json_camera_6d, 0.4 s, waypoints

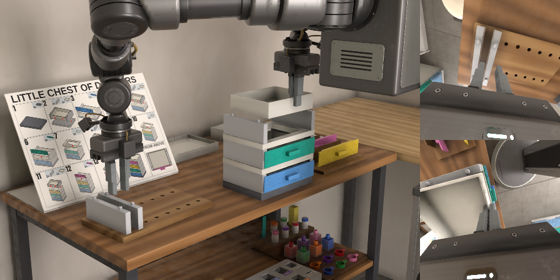R 213 -97 1585, 1 96 27, 67 20 -72, 2. L -202 103 1403, 0 96 28, 68 -20 71, 24. Camera 1361, 0 -96 -28
{"right": {"position": [0.213, -0.097, 1.585], "rotation": [0.747, -0.188, 0.638, 0.665, 0.199, -0.720], "gripper": 0.002}, "left": {"position": [-0.202, 0.103, 1.403], "rotation": [-0.735, -0.186, 0.652, 0.678, -0.203, 0.707], "gripper": 0.024}}

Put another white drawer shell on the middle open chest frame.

{"right": {"position": [0.214, -0.085, 1.588], "rotation": [0.729, -0.187, 0.659, 0.685, 0.200, -0.701], "gripper": 0.000}, "left": {"position": [-0.202, 0.103, 1.403], "rotation": [-0.735, -0.186, 0.652, 0.678, -0.204, 0.707], "gripper": 0.024}}
